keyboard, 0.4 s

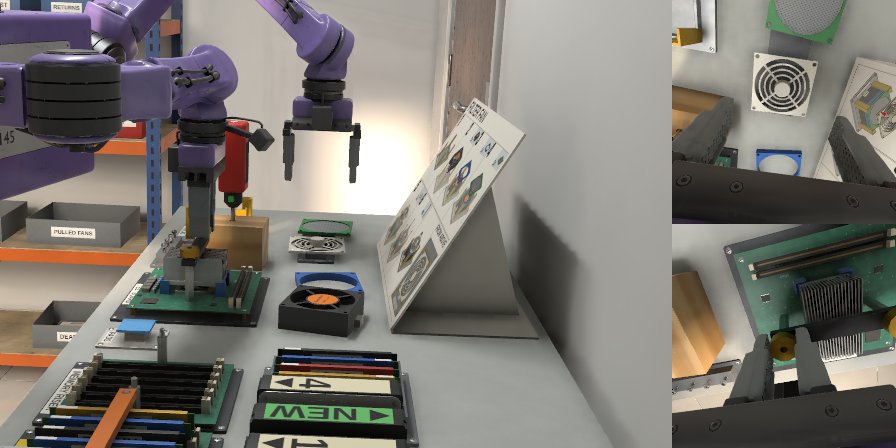R -179 322 1250, -1 100 0, -5 0 -100, 24. L -14 278 1454, 0 100 0, 100 0 -2, 94. Base. Camera 415, 1 24 97, 100 -4 0

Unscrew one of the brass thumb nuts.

R> a1 q46 x10
